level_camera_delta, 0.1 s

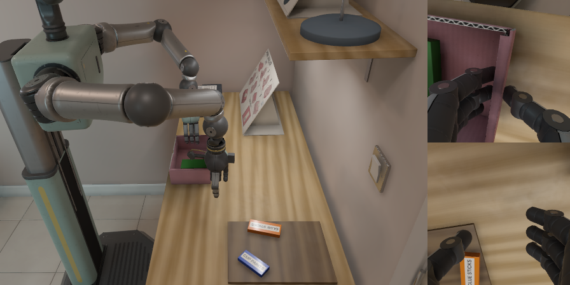R -17 783 882, 0 100 -1, 12 1 99, 62, tips 0 -40 145, 23 39 147, 0 39 147, -23 39 147. L -127 847 1259, 0 99 -17, -4 17 98, 5, tips 0 12 145, 23 -9 147, 0 -11 146, -23 -24 146. Base. Camera 903, -2 57 82, 100 4 0

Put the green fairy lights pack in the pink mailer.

R545501469499506500501t500500500i500501501m500500500r500500500 L500500500500500500495t500493497i500506498m500506497r500500500 B500500500
